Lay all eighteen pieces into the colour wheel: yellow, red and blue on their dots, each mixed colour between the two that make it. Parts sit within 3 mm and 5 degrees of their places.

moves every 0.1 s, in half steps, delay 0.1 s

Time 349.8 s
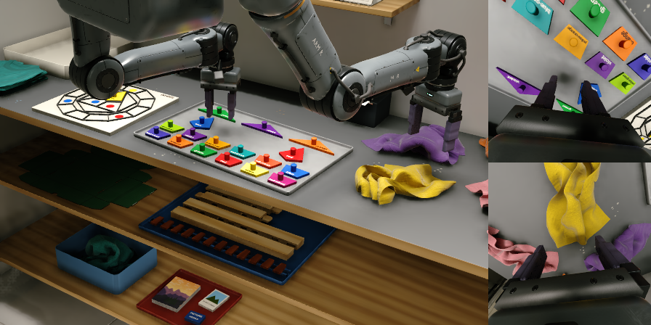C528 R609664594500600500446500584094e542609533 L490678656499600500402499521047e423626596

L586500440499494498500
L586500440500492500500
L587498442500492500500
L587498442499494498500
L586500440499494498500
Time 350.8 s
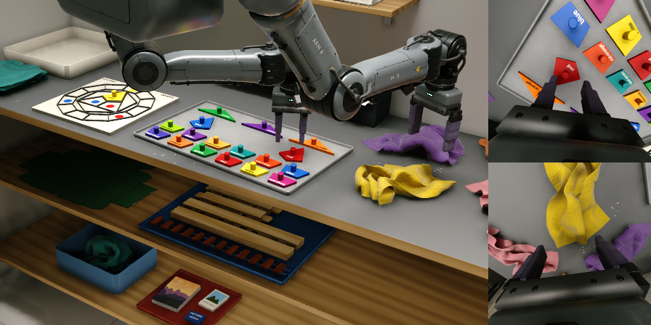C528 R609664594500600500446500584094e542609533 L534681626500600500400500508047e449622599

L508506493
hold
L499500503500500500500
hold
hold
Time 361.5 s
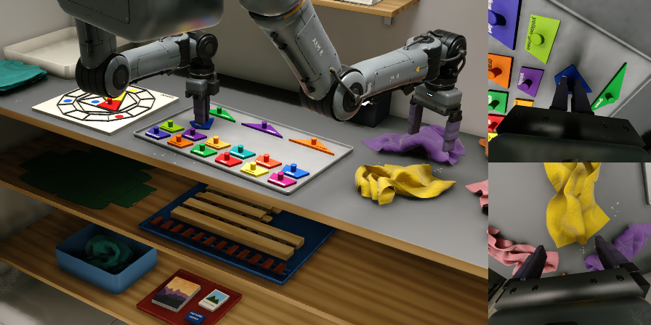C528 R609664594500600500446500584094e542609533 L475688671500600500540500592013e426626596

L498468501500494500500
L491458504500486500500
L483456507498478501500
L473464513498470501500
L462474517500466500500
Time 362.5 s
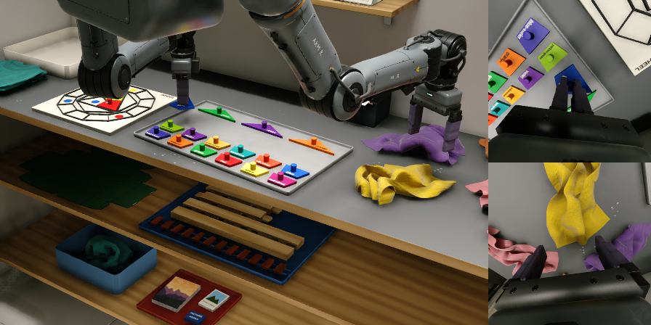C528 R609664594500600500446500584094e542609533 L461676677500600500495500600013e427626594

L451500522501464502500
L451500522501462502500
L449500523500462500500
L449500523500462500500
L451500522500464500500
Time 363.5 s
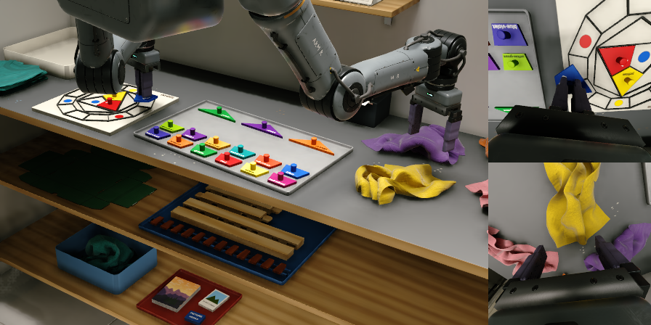C528 R609664594500600500446500584094e542609533 L433676689500600500430500572013e424626599

L451498522501462502500
L451500522501462502500
L451500522500464500500
L451500522500464500500
L451500522502462499500
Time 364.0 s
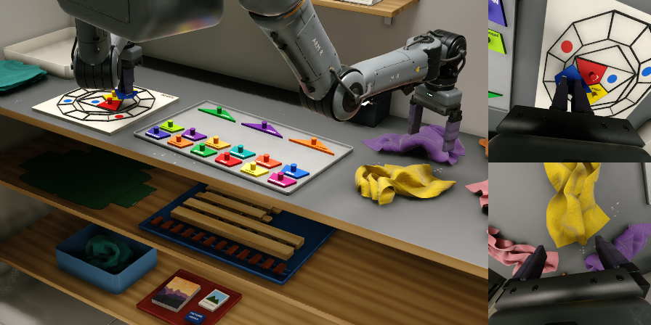C528 R609664594500600500446500584094e542609533 L419676695500600500410500543013e422625605

L450500520500462500500
L448498521500462500500
L449498523501464502500
L451500522501464502500
L456502520500464500500
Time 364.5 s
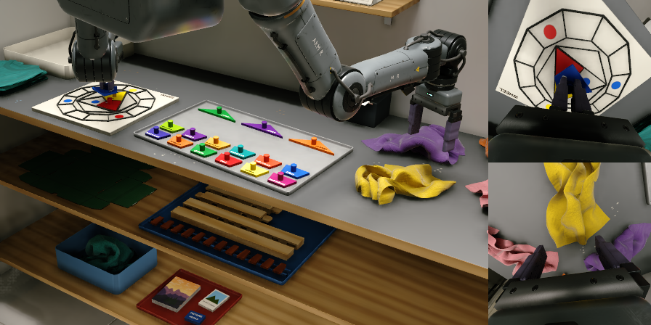C528 R609664594500600500446500584094e542609533 L405676701500600500400500508013e418624612

L464504517500468500500
L475510512500474500500
L483514507500482500500
L492510501501492502500
hold
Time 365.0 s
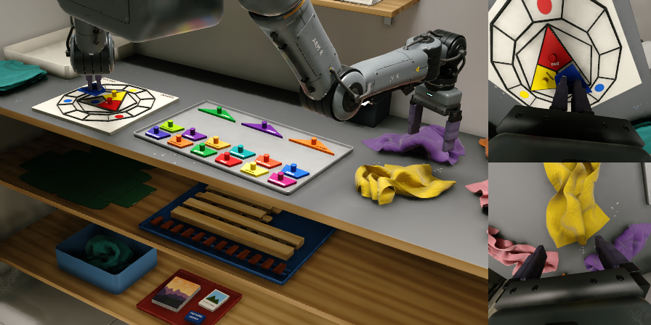C528 R609664594500600500446500584094e542609533 L395678705500600500402500480013e416622618

L500502500500500500500
L500500500
hold
hold
hold
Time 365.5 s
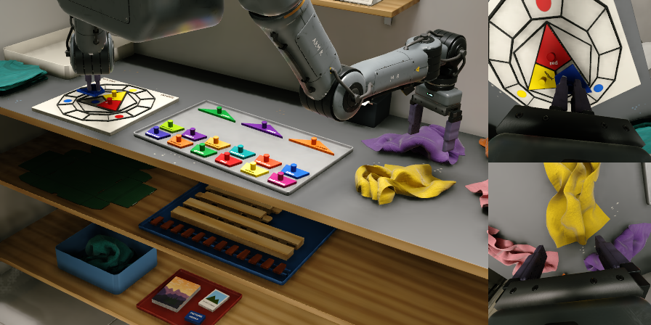C528 R609664594500600500446500584094e542609533 L395678705500600500402500480013e416622617

L501516502
L501532504
L501530504
L501522502
L500516500
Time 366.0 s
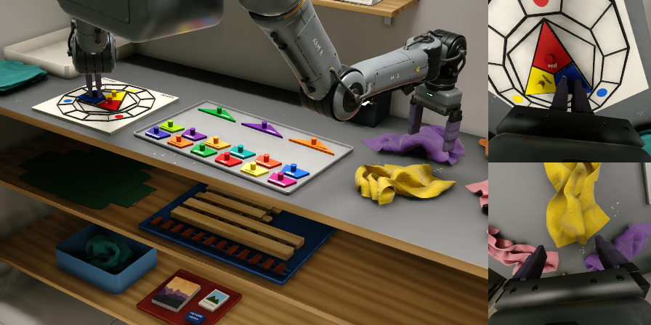C528 R609664594500600500446500584094e542609533 L396684705500600500402500480013e417622619

L500512500
hold
hold
L500500500500500500534
hold
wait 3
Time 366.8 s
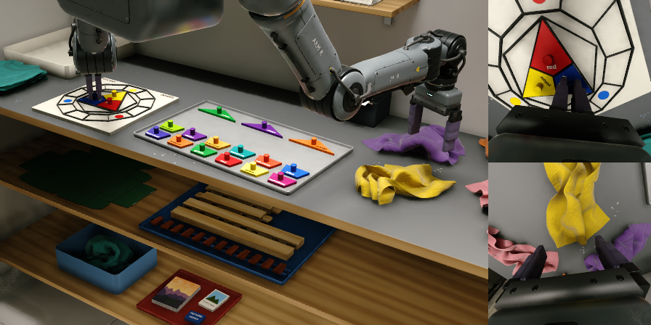C528 R609664594500600500446500584094e542609533 L396686706500600500402500480018e418622619

hold
hold
hold
L500498500
L501486497
L505470496
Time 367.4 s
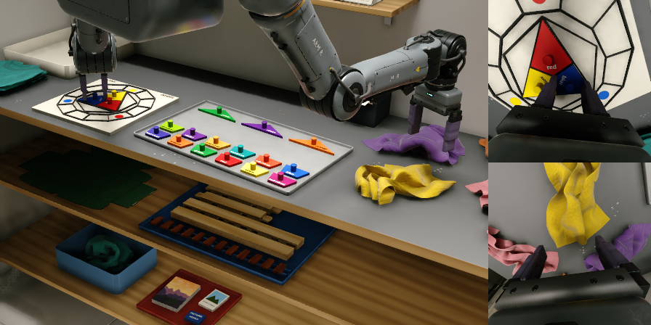C528 R609664594500600500446500584094e542609533 L396685705500600500402500480047e418622618

L515462488
L527464476
L548480457
L565494442
L578502430
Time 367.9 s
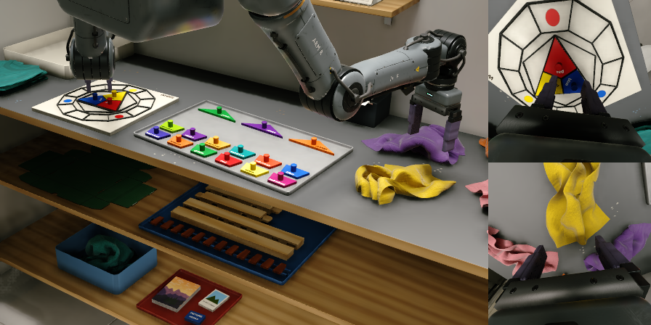C528 R609664594500600500446500584094e542609533 L402677700499600500402500480047e418624611

L581502427
L583502426
L583500426499502498500
L583500426e483500442
L583500426e474496450
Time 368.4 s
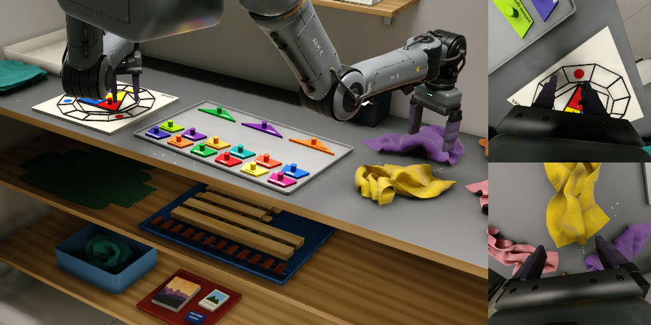C528 R609664594500600500446500584094e542609533 L424678680500600500402500480047e418626591

L583502426e471494455
L585502427e472492462
L583500428
L583498428
L583500428
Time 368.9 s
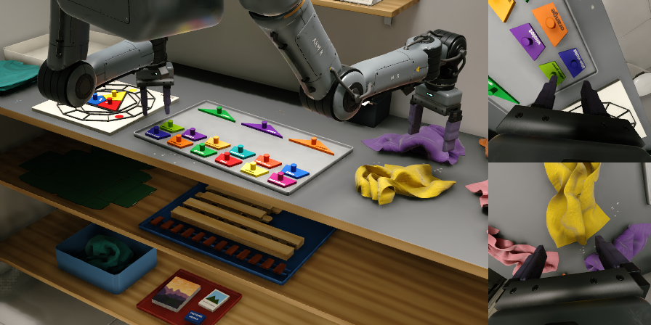C528 R609664594500600500446500584094e542609533 L447678659500600500402500481047e409625580

L583500428
L583500428
L583500428
L586500429
L584500430
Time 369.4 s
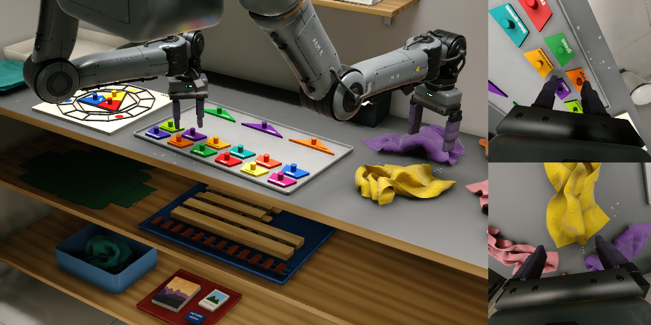C528 R609664594500600500446500584094e542609533 L470678639500600500402500481047e401623584

L584500430
L584500430500502500500
L586498429
L585500432
L574510438
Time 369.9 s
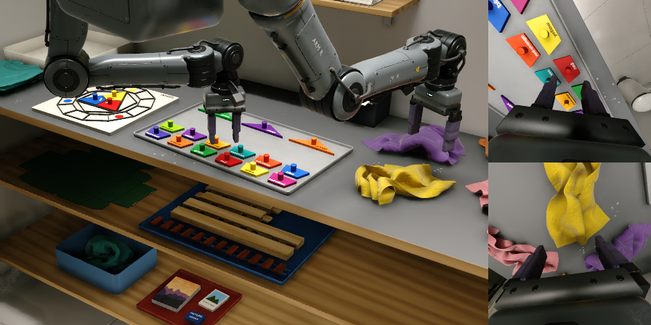C528 R609664594500600500446500584094e542609533 L494678618500600500402500481047e409625596

L563518447
L545520463
L530518477
L513510490
hold
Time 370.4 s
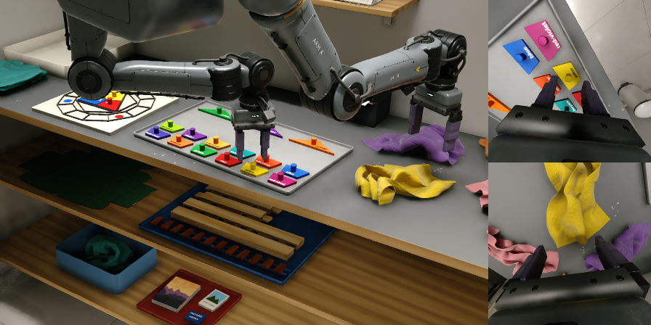C528 R609664594500600500446500584094e542609533 L509682605499600500402500481047e421626596

hold
hold
hold
L498520501500500500460
L496538500500500500460
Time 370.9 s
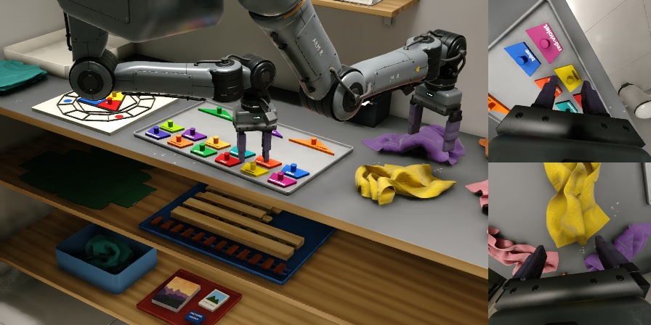C528 R609664594500600500446500584094e542609533 L509682605500600500402500481047e422626596

L497530497500500500460
L500512500500500500460
L501502504500500500470
hold
hold
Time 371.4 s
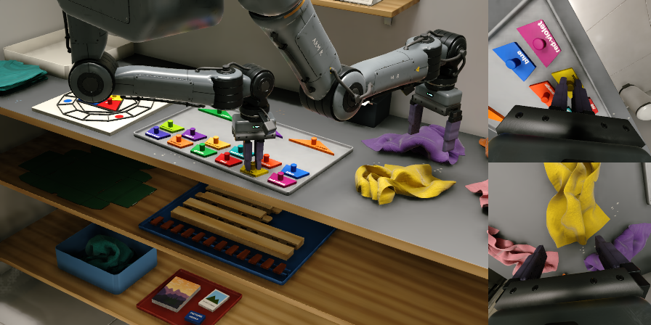C528 R609664594500600500446500584094e542609533 L509688605500600500402500481013e422627592

hold
hold
hold
L498486501
L497470503
L491458516
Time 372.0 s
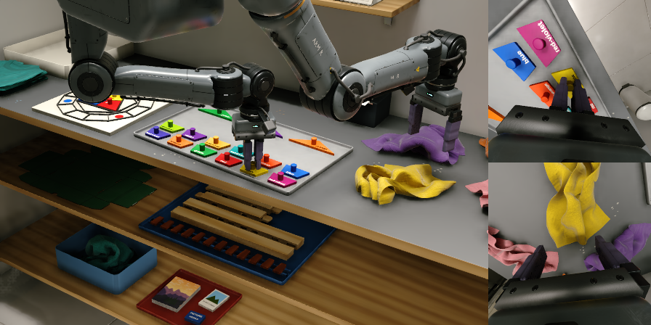C528 R609664594500600500446500584094e542609533 L508686605500600500402500481013e421626594

L480456530500498500500
L464462549
L452474564
L444486576500498500500
L440496582
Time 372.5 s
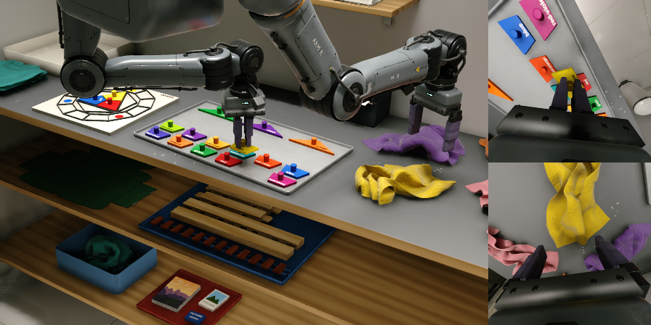C528 R609664594500600500446500584094e542609533 L501676615500600500402500481013e415626598

L441500584
L441500584
L439500585501498502500
L439502585
L440500586500498500500
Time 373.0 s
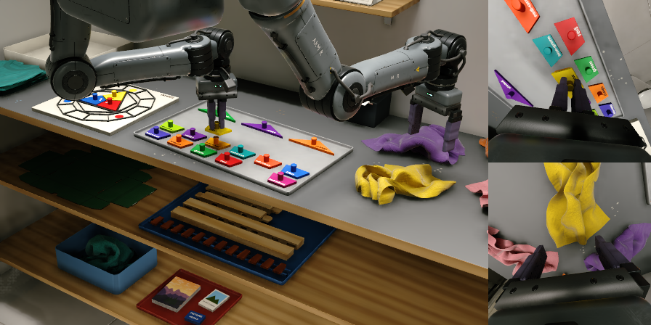C528 R609664594500600500446500584094e542609533 L484676638500600499402500479013e409625593

L441500584502498499500
L441500584503498501500
L439500585501498502500
L440500586
L441500584500498500500
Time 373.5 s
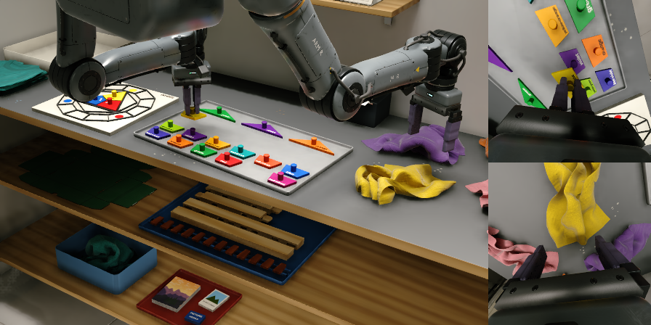C528 R609664594500600500446500584094e542609533 L466676664500600499403500477013e416626593

L441500584
L439500585503498501500
L440500586503498501500
L439498585
L439498585500498500500
